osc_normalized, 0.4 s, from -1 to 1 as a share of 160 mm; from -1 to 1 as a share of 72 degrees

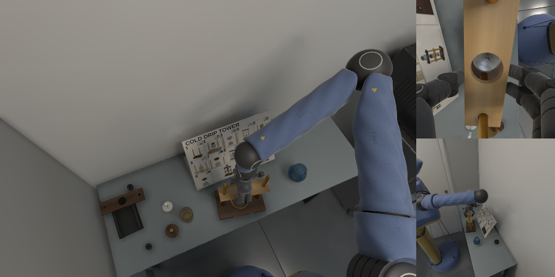R 525 -201 216, -1 -1 -100, -92 39 1, 58, tips 0 -40 176, 15 40 178, -15 40 178. Base. Camera 322 87 1342, 39 -25 -89, -56 -83 -1

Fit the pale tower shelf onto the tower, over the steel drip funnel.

[-0.003, -0.002, -0.133, 0.000, 0.000, 0.000, 0.43, 0.000, 0.000, 0.000, 0.000, 0.000, 0.000, 0.000, 0.000, 0.000, 0.000, 0.000, 0.000]
